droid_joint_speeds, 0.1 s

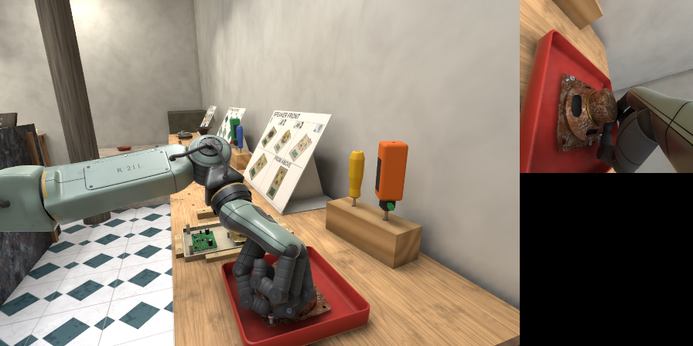R joints -23 1 95 -50 -85 38, 527 4 17, -12 -49 -86, 90 -41 10, 0, tips 22 45 129, 26 66 131, 8 52 79, -13 49 71. Torso joints 705. Base. Camera 514 -307 310, 1 97 -26, 100 -2 -4

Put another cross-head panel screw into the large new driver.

[0.00, 0.00, 0.26, 0.01, -0.17, -0.20, 1.00, 0.000, 0.000, 0.000, 0.000, 0.000, 0.000, 0.000, 0.011, -0.009, 0.000, 0.008, -0.015, 0.000, 0.000, 0.000, 0.00]
